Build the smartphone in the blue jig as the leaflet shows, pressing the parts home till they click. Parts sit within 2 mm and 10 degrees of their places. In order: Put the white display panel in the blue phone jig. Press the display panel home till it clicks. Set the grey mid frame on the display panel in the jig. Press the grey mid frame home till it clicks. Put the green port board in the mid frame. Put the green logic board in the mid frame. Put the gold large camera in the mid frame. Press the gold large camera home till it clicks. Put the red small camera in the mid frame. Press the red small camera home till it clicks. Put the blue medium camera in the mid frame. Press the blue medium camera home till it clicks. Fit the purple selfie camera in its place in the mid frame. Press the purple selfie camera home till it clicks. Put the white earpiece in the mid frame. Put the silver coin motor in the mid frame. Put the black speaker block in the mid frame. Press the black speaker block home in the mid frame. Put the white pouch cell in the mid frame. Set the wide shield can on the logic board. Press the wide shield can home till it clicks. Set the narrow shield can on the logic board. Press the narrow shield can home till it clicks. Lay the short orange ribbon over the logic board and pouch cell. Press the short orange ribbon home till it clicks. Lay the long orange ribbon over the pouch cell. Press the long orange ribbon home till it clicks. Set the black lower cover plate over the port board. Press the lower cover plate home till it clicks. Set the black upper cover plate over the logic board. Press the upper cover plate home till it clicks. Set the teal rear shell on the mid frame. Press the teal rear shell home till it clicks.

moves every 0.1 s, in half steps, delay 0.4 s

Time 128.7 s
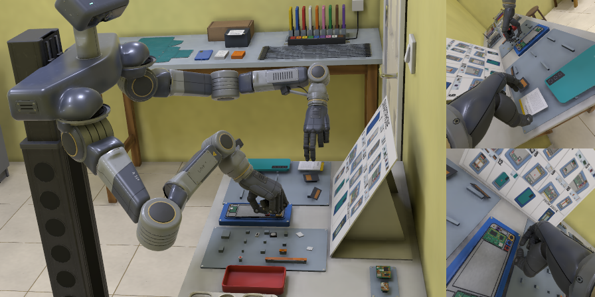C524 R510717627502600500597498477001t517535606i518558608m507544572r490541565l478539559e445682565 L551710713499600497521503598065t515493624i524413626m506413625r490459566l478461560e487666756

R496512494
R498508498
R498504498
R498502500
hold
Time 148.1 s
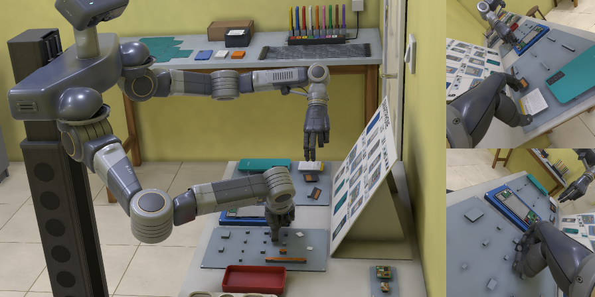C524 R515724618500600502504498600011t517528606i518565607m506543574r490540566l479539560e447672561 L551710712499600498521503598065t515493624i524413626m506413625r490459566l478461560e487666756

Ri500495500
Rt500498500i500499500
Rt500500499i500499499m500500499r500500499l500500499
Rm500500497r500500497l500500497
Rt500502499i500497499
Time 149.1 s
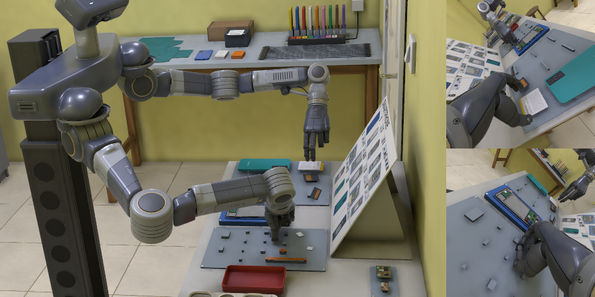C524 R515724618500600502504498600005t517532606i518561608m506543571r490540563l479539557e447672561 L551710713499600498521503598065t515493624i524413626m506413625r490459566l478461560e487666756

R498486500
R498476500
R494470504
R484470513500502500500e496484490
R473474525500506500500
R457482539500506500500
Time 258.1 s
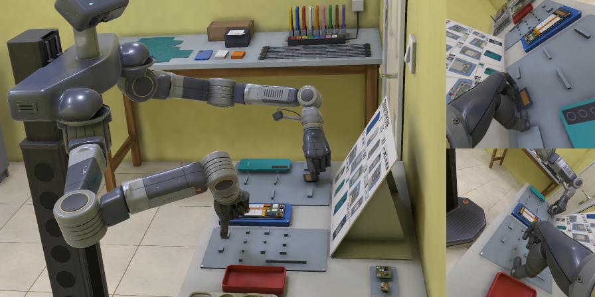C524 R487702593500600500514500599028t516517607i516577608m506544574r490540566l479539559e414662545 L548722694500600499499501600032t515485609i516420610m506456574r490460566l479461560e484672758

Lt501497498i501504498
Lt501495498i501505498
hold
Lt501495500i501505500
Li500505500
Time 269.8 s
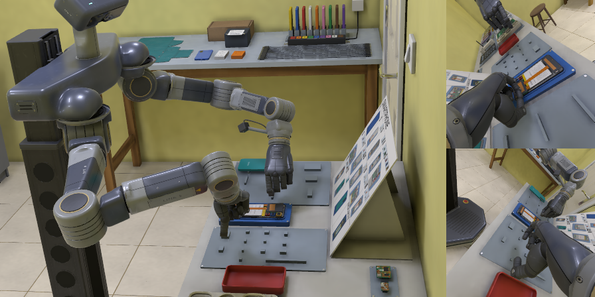C524 R486702593500600500514500599028t516517607i516577608m506544574r490540566l479539559e414662545 L518715663500600498516502599000t517459604i522449606m507456565r490458558l478459553e485672757

L494500606t503492494i503508494m500499497r500499498l500499498
L494500606t502496497i502504497r500499498e448502544
L494498602t501501499i501499500m500499497r500499498l500499498e453496538
L495500596t501504501i501496502m500499499r499499499e459494533
L495500578m500500502r500500502l501501502
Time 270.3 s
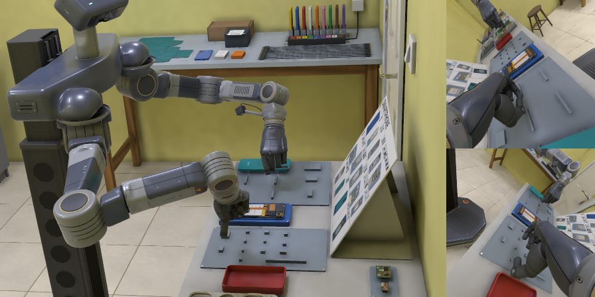C524 R487702593500600500514500599028t516517607i516577608m506544574r490540566l479539559e414662545 L517713693500600498516502599000t516458603i519449606m507456563r490457556l478458551e469674774

L498500552t501498498i501503498m500501505r500502504l501502504
L499498526t503484489i503515488m500502506r500502504l501502504
L498498510t500501502i499499501m499502512r500503510l501503508
Li499496504l501502507
Lm500500506
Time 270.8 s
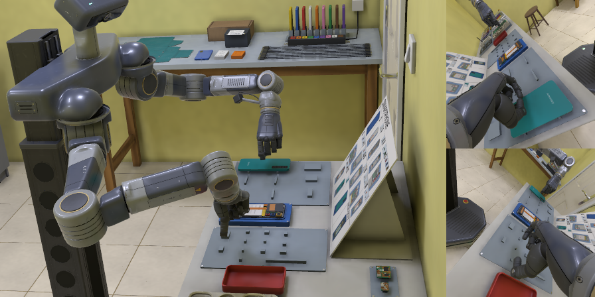C524 R487702593500600500514500599028t516517607i516577608m506544574r490540566l479539559e414662545 L516714717500600498516502599000t517462604i521446607m507455562r490457555l478458550e458674783

Lt500500502i500499501
Lt500500502i499499502m500500501
Lt500507510i498489512m499499512
Lt499525518i499469518m498487534
L498500500t497542516i502457513m498456547
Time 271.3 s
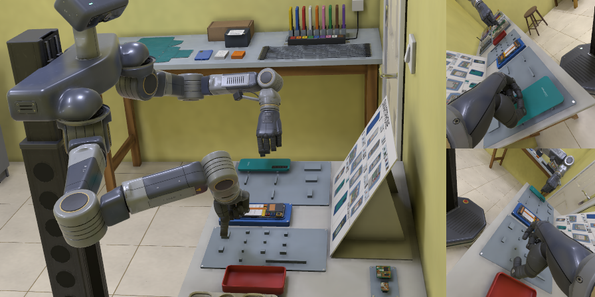C524 R487702593500600500514500599028t516517607i516577608m506544574r490540566l479539559e414662545 L516713720500600498516502599000t517462606i520445608m506457574r490460566l479461559e458674783

Lt498538507i504465503m500443536
Lt499524499i505483498m502451515
Lt500512497i503492498m502480501
Lm501491499
Li501494498
Lt500501500
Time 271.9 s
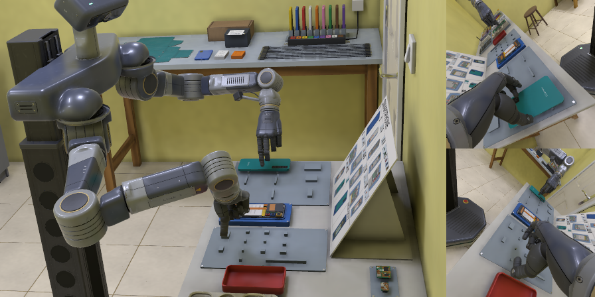C524 R487702593500600500514500599028t516517607i516577608m506544574r490540566l479539559e414662545 L516714720500600498516502599085t515504625i521400626m504409626r490460566l479461559e458674783

Lt500490502i500505501m500505500
L498504500i500505501m500508500
L500506500502500500500i500503500m500505500
L500506500i501498499m500505500
L498506498i501496498
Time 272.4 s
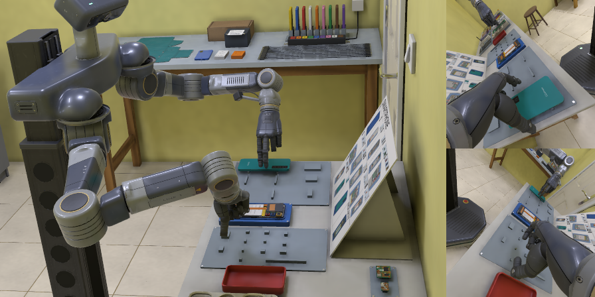C524 R487702593500600500514500599028t516517607i516577608m506544574r490540566l479539559e414662545 L516714720500600498516502599096t515512623i523396625m506394625r490460566l479461559e458674783

hold
L498502500t500495500i500494498m500502500
Lt500481501i500501500m500509500r500499498l500500498
Lt500501500i500496498m501500500r500499500l500500501
Li500495498m500498500l500500501
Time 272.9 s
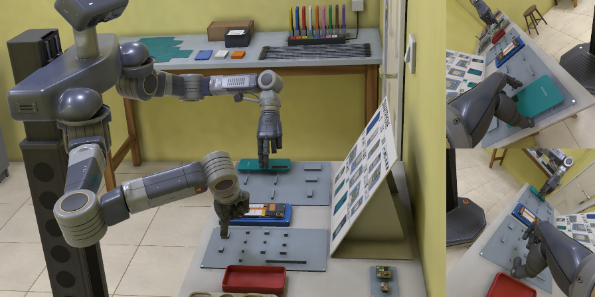C524 R487702593500600500514500599028t516517607i516577608m506544574r490540566l479539559e414662545 L516715719500600499516501599083t515502625i524405627m506403625r490460566l479461559e458674782

Lr500500501l500500501
Lt500504499
hold
Li501494498
Lt500485501i500499500m500508500r500500498l501500498
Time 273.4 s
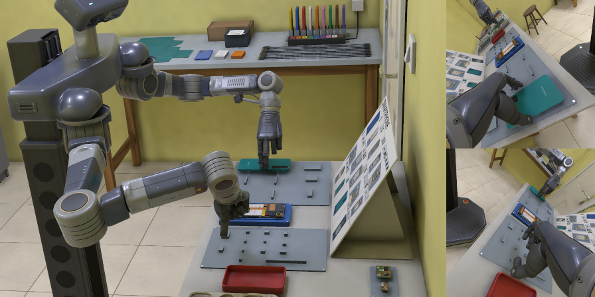C524 R487702593500600500514500599028t516517607i516577608m506544574r490540566l479539559e414662545 L516716719500600499516501599079t515500625i523405627m506405625r490459566l479461560e458674782

L498502500t500501500i501496498m501500500r500501500l501500500
L498508500t500503500m500498500
L498512500r500500501l500500501
L496512500500502500500m500498500
L496510500i500496498
L498508500i500496498
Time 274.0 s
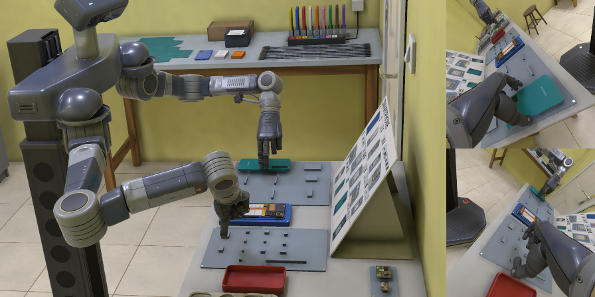C524 R487702593500600500514500599028t516517607i516577608m506544574r490540566l479539559e414662545 L516716719500600499516501599076t515497625i523404627m506407625r490460566l479461559e458675782

L498506502t500493501m500504500r500500499l500500499
Lt501481501i500501500m500510500r500500497l500500497
L498500500t501473500i500506501m500513499l501500497
Lt500483500i500503501m500509500r500500497
Li500503500m500510499r500500497l501499497
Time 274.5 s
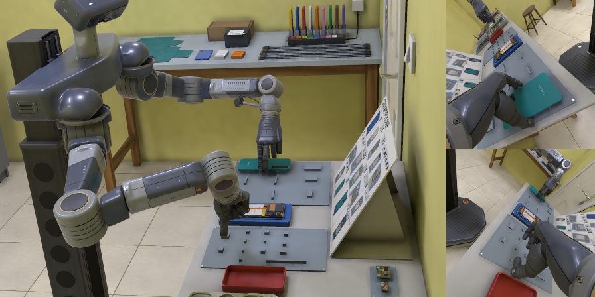C524 R487702593500600500514500599028t516517607i516577608m506544574r490540566l479539559e414662545 L516719719500600499517501599082t515502625i523405627m506404625r490460566l479461560e458676782

Lr500500497
Lr500500497l500500498
Lr500500497l500500498
hold
hold
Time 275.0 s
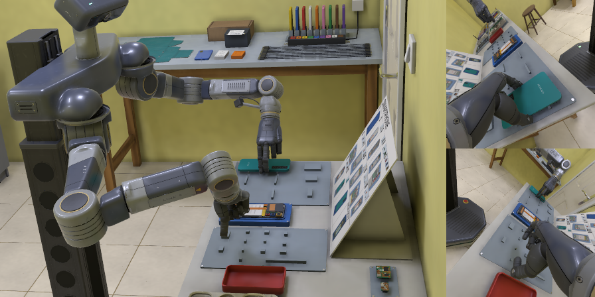C524 R487702593500600500514500599028t516517607i516577608m506544574r490540566l479539559e414662545 L516719719500600499517501599073t515495626i523406628m506408625r490460562l479460555e458676782

Lt501485499m500509499r500499498l500499498
Lt501486500i500502500m500508500
L498498502t501487500i500501500m500507500
L498492502t500490500i500498499m500505500r499499499l500499499
L498486500t500494500i500497499m500503500
L498484500t500496500i500495499m500502500r499498499
L498486500t500498500r500498500
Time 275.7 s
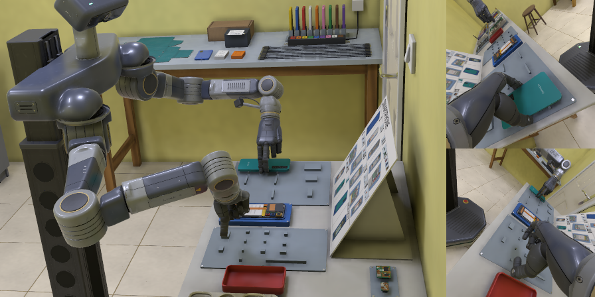C524 R487702593500600500514500599028t516517607i516577608m506544574r490540566l479539559e414662545 L516719719500600499517501599073t515496625i523407628m507408625r491459557l479459551e458676782

L498490500t499500500i501495499m500501500r500499501l500500501e504488502
L498492500t500501500i500496499r500501503l501501503
Li500498499r500501503
Lt500498500r500501503l501501503
Lt500495500i500502500m500503500r500500501l500500501
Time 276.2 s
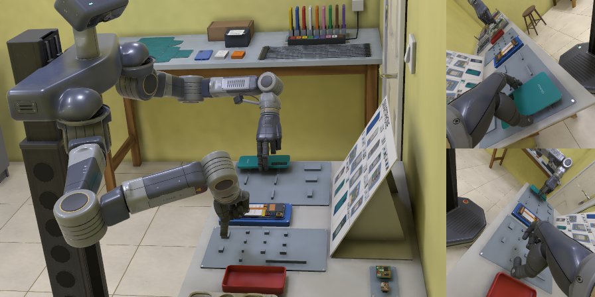C524 R487702593500600500514500599028t516517607i516577608m506544574r490540566l479539559e414662545 L516716719500600499517501599077t515497625i523402627m507407625r490457556l478458551e458675782

Lt500496500i500501500
Lt500498500
Lt499499500
Lt499500500r500501501l501501501
Lm500502500r500501502l501501502
